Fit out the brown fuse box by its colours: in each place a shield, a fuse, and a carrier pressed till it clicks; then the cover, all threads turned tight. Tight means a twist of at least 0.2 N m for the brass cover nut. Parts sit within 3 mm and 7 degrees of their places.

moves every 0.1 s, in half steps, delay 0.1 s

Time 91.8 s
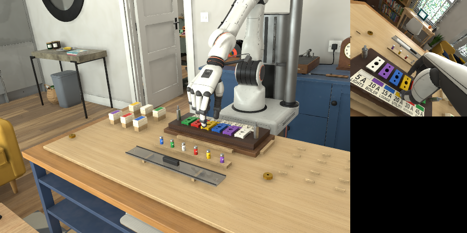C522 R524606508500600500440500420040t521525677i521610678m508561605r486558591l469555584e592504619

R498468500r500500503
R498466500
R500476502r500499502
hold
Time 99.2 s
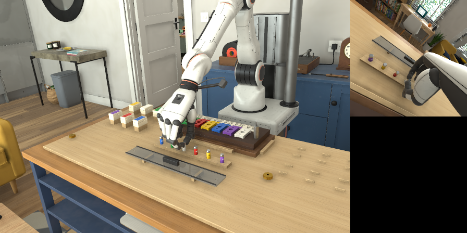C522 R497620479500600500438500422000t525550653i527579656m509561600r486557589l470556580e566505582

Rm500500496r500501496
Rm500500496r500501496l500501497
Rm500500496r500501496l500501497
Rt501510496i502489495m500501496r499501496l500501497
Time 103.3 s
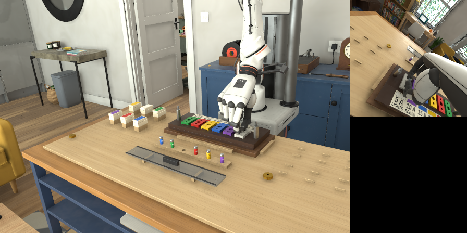C522 R549614487498600497439496421000t523552654i526579656m509564589r486561580l469559573e582502608

R499520504
R499518504
hold
Rt504520490i504480488
R502510502t501507497i501493497
R504504501t500499500i499500500
R502502500i500501500
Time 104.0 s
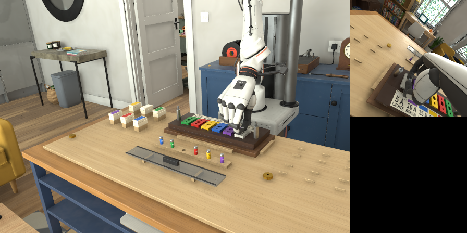C522 R549614487498600497438497421000t523551653i526579656m509564589r486561580l469559573e582502608

R502500502t500498500i500501500
R500496502t500498500i500502500
R500490502t500494501i499507500m500499502r500499502l500499502
R497480504t501492501i498512500m500499508r500500505l500500504
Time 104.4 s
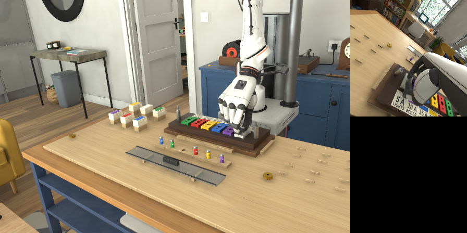C522 R549614487498600498438497421003t523549653i526582656m509564589r486561580l469559573e582502608

R495472505t501495501i499509500m500497510r500497508l500499505
R491466507i500503500m500499510r500499504
R489466508t501499500m500500508r500496506l502496505
R491478507i500499500r500497505l502497505
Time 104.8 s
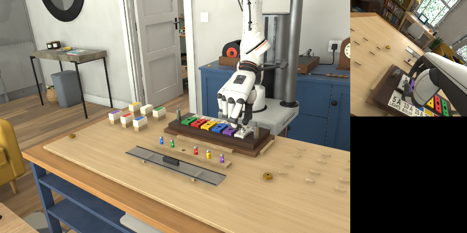C522 R548608488498600497439497421013t524542655i525592656m509561601r486559587l468558578e583502613

R495492503
Rm500500501r500500503l501500502
Rr500501502l500500502
Rl500501502
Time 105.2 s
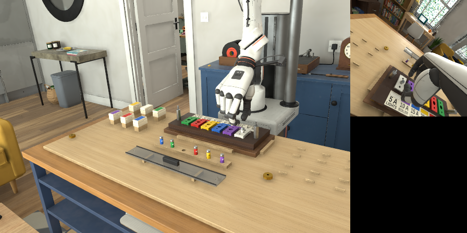C522 R547606489498600497438497421014t525541654i525592656m509562605r486556593l470555583e583502613

hold
hold
hold
R498500502
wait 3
R505494497502500498500t500506500i501495500
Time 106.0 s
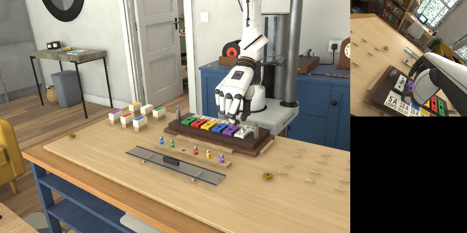C522 R547606489498600497438497421014t525541654i525592656m509561605r486557594l470556585e583502613

R507488491505500497500t500505500
R505490493505500497500i500495500
R502496498t500502500i500495500
Ri500495500
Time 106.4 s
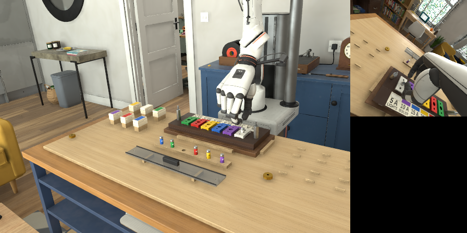C522 R549605487500600500438500421005t525547654i525585657m509561605r486557594l470556585e582502611

Rt500502500i501495500
Rt500503500i501495500
Rt500504500i501495500
Rt499504500i500495500
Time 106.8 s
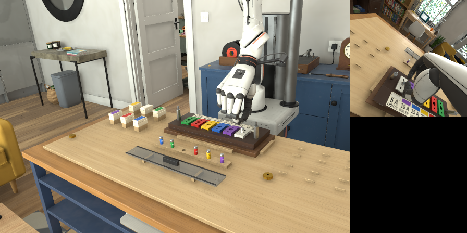C522 R549605488500600500438500421000t525550655i526579657m509562605r486557594l470556585e582502611

Rt500504500i500495500
Rt500504500
Rt500504500
R500508502t500504500
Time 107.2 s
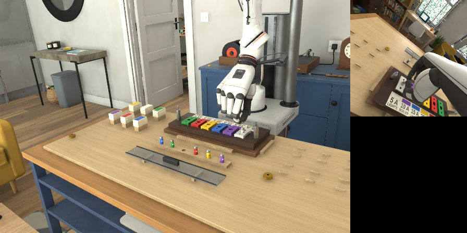C522 R549605488500600500438500421000t524555655i526575657m509561605r486557594l470556585e582502611

R500516502t500505500
R500522502t501503498i501496498l500500499
R498522502t501505497i502493496m500500495r500500496l501500496
R498520500t500501498i500496498l501501496
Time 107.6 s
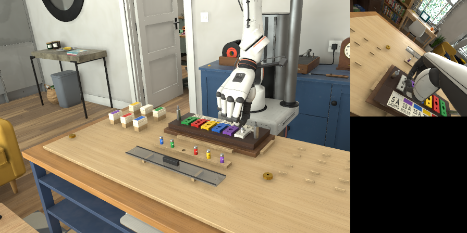C522 R549609488500600500438500421000t525557654i527574657m509562603r486557592l470556583e582502609

R500520500t500501499m500500495r500500496l501501496
R500520502i500498499m500500496r500501496l500501497
R499522504i500499500m500501497l500501497
R499524504t502511495i502491495r499502498l500500499
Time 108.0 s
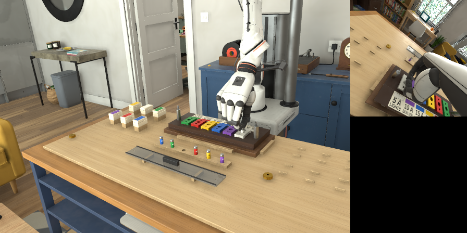C522 R548611487500600499438499421000t524556653i527573655m509562597r486557587l470557578e582501608

Rt503521490i504482490m500500498r499502498l500500499
Rt504526486i505477485m500500496r500501497l500501497
R499520506i504477486m500500496r500501496
R499518506m500500496r500501496l501501497
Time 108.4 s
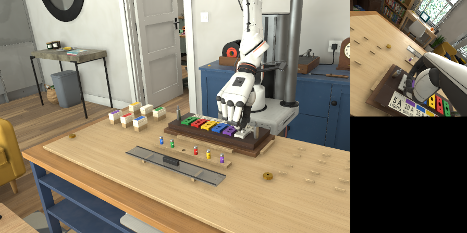C522 R549611487500600499439499421000t524557652i527572654m510563593r486559583l469558575e582502608

R499510506m500501497r500501497l500501497
R499500506t504525487i504479487
R495486505t503516492i502487492m500500502r500500502l501499502
R493472507t501499499i499505499m499499508r500499505l501498505
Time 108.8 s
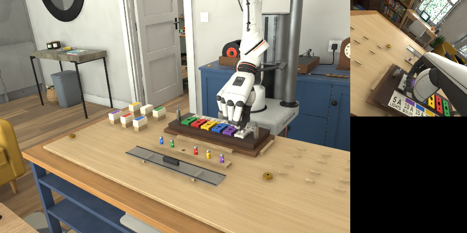C522 R548610488500600500438500421000t524558653i528572655m510563591r486560581l469559574e582502609

R491470509t500486502i497517502m500496509r500498511l500499507
R491478509t500485502i497517502m500497507l500499504
R493490505m500499505r500499507l500499502
Rl500500502
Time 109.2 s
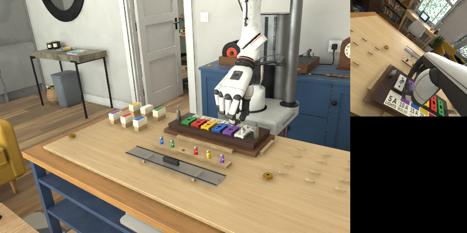C522 R547606489500600500438500421009t524544655i525589656m509560601r486557592l469557580e583502612

Rm500501503l500500502
Rl501500502
R500498500t500507500i500497500m500502503l501498503
R507494495i501495500l501499503
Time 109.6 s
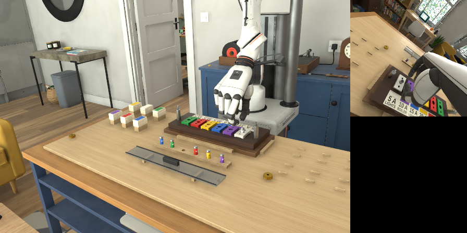C522 R547606489500600500438500421010t524544655i525590657m509561604r486557594l470556583e583502612

R513492492t501504500i501495500
R509494493t500502500i500495500
Ri500496500
Rt500502500i500497500
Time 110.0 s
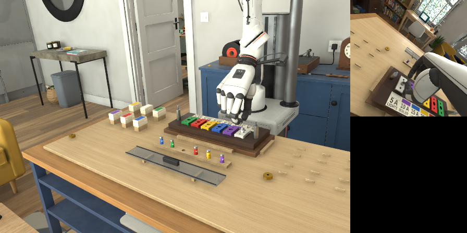C522 R548604487500600500438500421002t524550655i525584657m509562606r486557594l470556585e582502611

R500500502t501501499i501497499m499500499r500500499l500500499
Rt501510495i502489495m500500496r500500497l500500497
Rt500504500i501495500m499500500r499500500l500499500
Ri500497501m500500502r500500501l500500501
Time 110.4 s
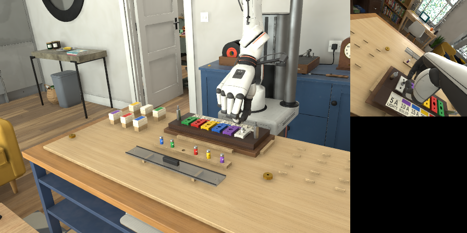C522 R549605487500600500438500421000t525556653i527576656m509562604r486557593l470555584e582502611

Rt500500502i500498502
Rt500503501
Rt500504500
R500506502t500505497i500495497m500500499r500500499
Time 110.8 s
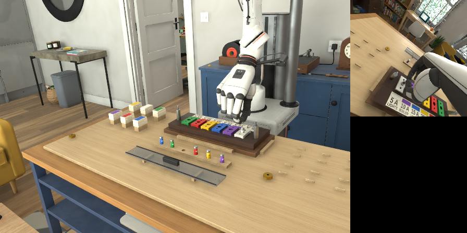C522 R549605487500600500438500421000t525557655i527575657m509562606r486557594l469556584e582502611

R500516502t501509495i502490495m500499495r500500496l501501496
R500522502t500504498i501495498l502501496
R500522502t500501500i500498500m500500495r500500496l501501496
R500520502t500500499i500499499m500500495r500500496l500500497
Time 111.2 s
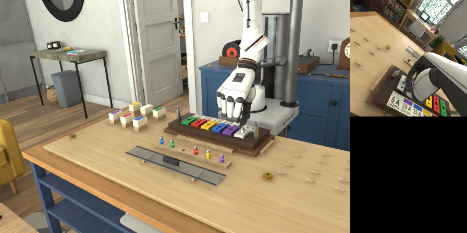C522 R549609488500600500438500421000t524557655i527574657m509561600r486557589l470557580e582502609

R498520502t500501499m500500496r500500496l500500497
R498520500m500501497r499501497
R500522502m500501499r499502499
R499522504t502511496i502491496m500501501
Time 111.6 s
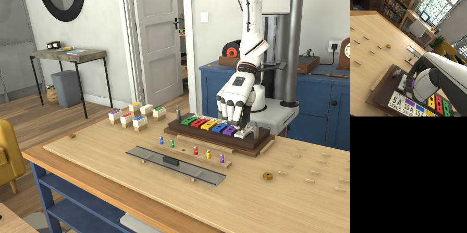C522 R548611487500600499439499421000t524557653i528573654m509562596r486558586l470557578e582501608

Rt503520490i503482490m500501500r500501499
Rt505526486i504477485m500501497r500501497l500501498
R499520504i503478486m500500496r500501496l500501497
R499518504m500500496r500501496l500501497
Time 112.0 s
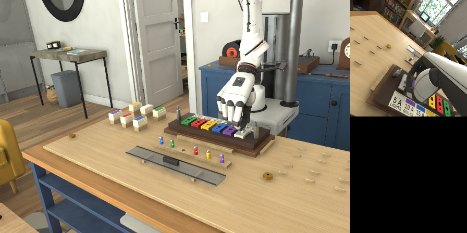C522 R549611487500600499439499421000t523557652i528571653m509563593r486559582l469558575e582502608

R497510504m500501496r500501497l500501497
R497498504t505525487i504479487
R495484505t504516492i502487492m500499502r500500502l501499502
R493472507t502499499i499505499m500498507r500496505l502496504
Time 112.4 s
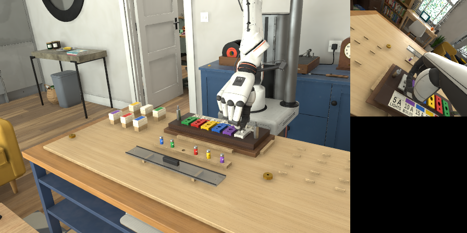C522 R548609488500600500438500421000t523558653i528572654m509563592r486559582l469558574e582502609

R491470509t501486503i497517502m500500511r500498508l501498510
R491480509t501484503i497517502m500500509r500499506l500499508
R493490507t500488501m500500503r500500504
Rm499500503r500500503l500500503
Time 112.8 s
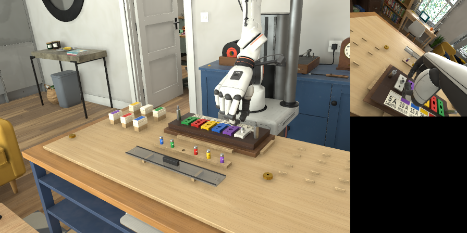C522 R547606489500600500438500421012t524543655i525590656m509562601r486557590l469556583e583502612

Rm499500503r500500503l501500502
Rm500500503r500500503
R498498498t500499500i500501500m500500502
R490496486
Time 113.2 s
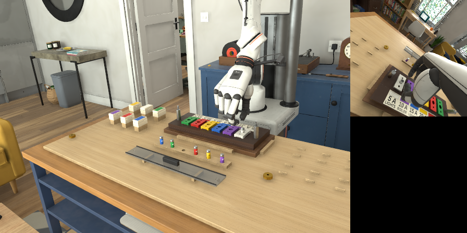C522 R547605489500600500438500421013t524542654i525591656m509562605r486557593l470556585e583502612

R480496471m500500501
R467498447
R456500427
R449510418
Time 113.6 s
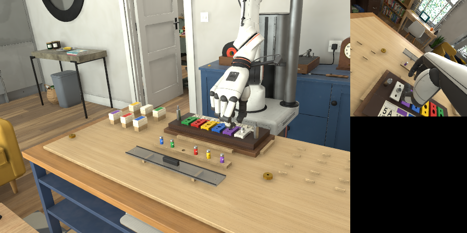C522 R540605478500600501439501421014t524542654i525592656m509562605r486557593l470556585e580501600

R445520415
R449530420498502502500
R454534429
R467530449
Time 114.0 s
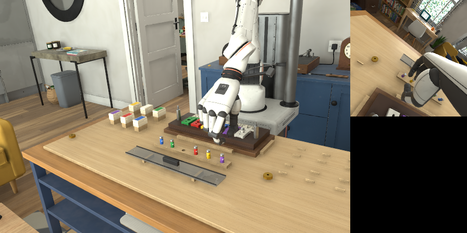C522 R529611460501600502438502422014t524542654i525592656m509562605r486557593l470556585e573505579

R480520471
R490508488
hold
hold
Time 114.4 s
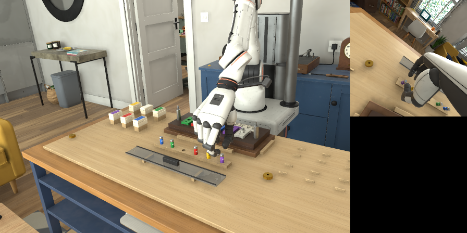C522 R526614456500600501438501422014t524542654i525592656m509562605r486557593l470556585e571506574

hold
hold
hold
R502496502
hold
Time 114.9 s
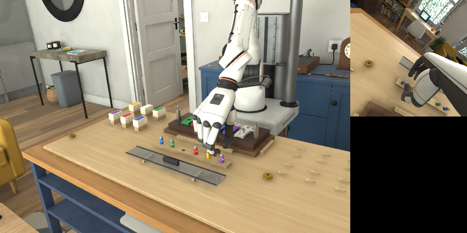C522 R526614456500600500438500422014t524542654i525592656m509562605r486557593l470556585e572506575

hold
hold
R502510502
R504522501
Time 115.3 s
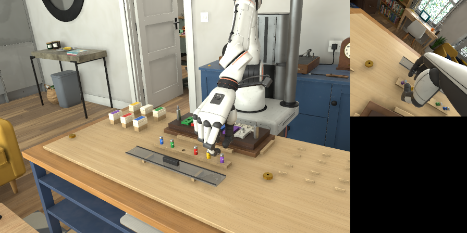C522 R527616456500600500438500422014t524542654i525592656m509562605r486557593l470556585e572506574

R502526500
R502522502
R499512504
hold
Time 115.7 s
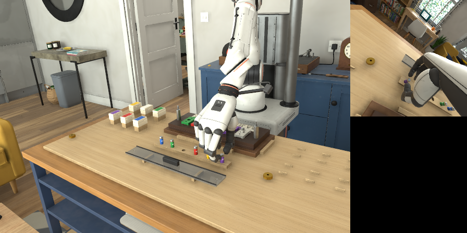C522 R527620456500600500438500422014t524542654i525592656m509562605r486557593l470556585e571507572

R500496502
Rt500503500i500497500
Rt500505500i500495500
Ri500495500
Ri500495500
